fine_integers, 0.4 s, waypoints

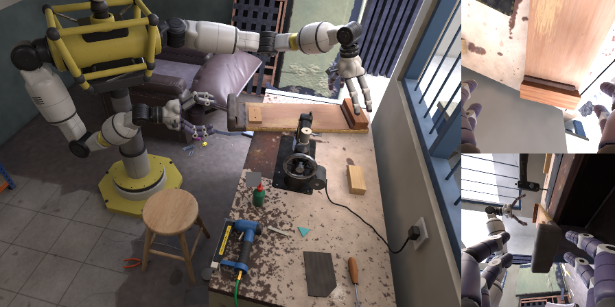R 466 363 852, 27 96 -10, 12 -14 -98, 134, tips 29 -80 235, 29 80 235, -29 80 235, -29 -80 235. L 716 1022 918, 22 16 -96, -94 30 -17, 202, tips 29 147 211, 29 -148 215, -29 -148 215, -29 148 215. Camera 1637 -139 1797, -64 34 -69, 44 90 3
46555,36269,85170,-16811,1019,-3270,13445,2948,-8017,23478,2948,7988,23469,-2948,7988,23469,-2948,-7984,23472,71580,102218,91813,-17064,23030,-101,20170,2948,14682,21143,2948,-14752,21500,-2948,-14753,21499,-2948,14752,21500

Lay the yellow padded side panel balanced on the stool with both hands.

42845,42315,81214,-16978,2559,-2249,13454,2948,-8020,23475,2948,8021,23468,-2948,8023,23468,-2948,-8014,23471,69465,107924,87091,-15084,24028,2672,20170,2948,14678,21145,2948,-14799,21461,-2948,-14799,21461,-2948,14798,21461
